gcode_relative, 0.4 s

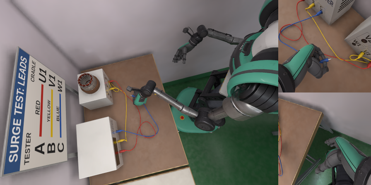R 340 -25 943, -15 85 -51, 64 -31 -71, 96, tips 15 -12 123, 21 106 124, 4 106 125, -13 107 122, -28 104 102. L 482 340 915, 62 -28 -73, 28 -79 55, 1, tips 17 -34 106, 19 -55 108, 7 -45 63, -10 -43 56, -22 -41 51. Base. Camera 239 531 1751, 25 -26 -93, -85 -53 -9

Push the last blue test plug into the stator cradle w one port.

T2 G91 G1 X82.6 Y24.2 Z-18.3 A-9.2 B-2.5 C18.8 S0.0
